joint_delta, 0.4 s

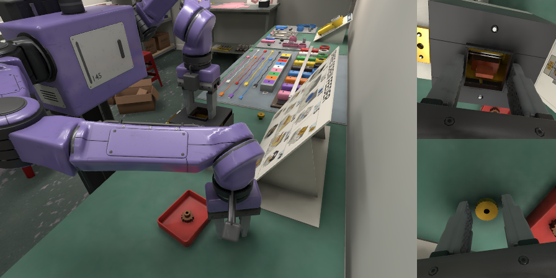R joints 86 33 86 61 -60 -100 -62, 635 -254 804, 0 0 -100, -87 -50 0, 38. L joints 128 4 59 88 -24 -83 -2, 465 -39 935, 0 0 -100, 100 0 0, 53. Torso joints 661. Base. Camera 729 -513 1244, -37 71 -60, 90 43 -5

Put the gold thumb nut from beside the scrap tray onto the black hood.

R499500499500498503499500 L498500497504494507500490 B500500500
